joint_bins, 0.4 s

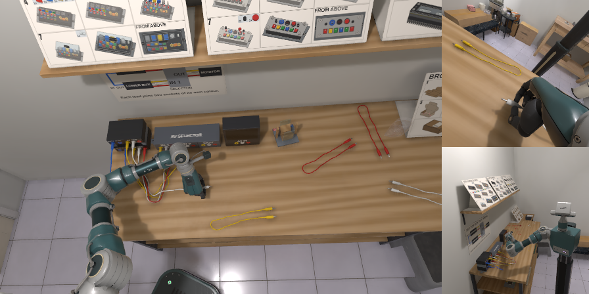R joints 63 31 109 98 -100 -88 111, 9 -561 51, -14 -19 -97, -52 85 -9, 0, tips 18 35 106, 19 56 108, 6 44 66, -10 40 59, -21 39 54. Torso joints 744. Base. Camera -319 -303 1276, 25 -34 -91, -91 -41 -10

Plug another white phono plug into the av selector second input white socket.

137 103 116 159 162 162 44 0 128 126 129 128 129 129 128 129 125 128 129 127 127 129 126 128 128 128 128
